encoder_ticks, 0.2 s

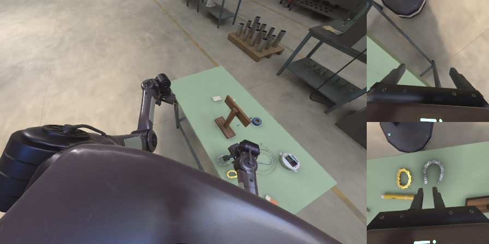R joints -12 3 -15 101 18 -88 42, 388 -165 65, 3 0 -100, 70 71 2, 22. L joints 25 2 27 71 -65 -101 39, 533 323 140, 0 0 -100, 0 100 0, 110. Torso joints 945. Base. Camera 117 28 790, 46 20 -86, 40 -92 0
1915,2080,1882,3203,2247,1051,2527,22,2338,2069,2358,2857,1304,901,2496,110,945,0,0,2048

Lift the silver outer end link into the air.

1924,2058,1908,3150,2246,1071,2522,22,2337,2068,2360,2858,1304,900,2495,110,945,0,0,2048
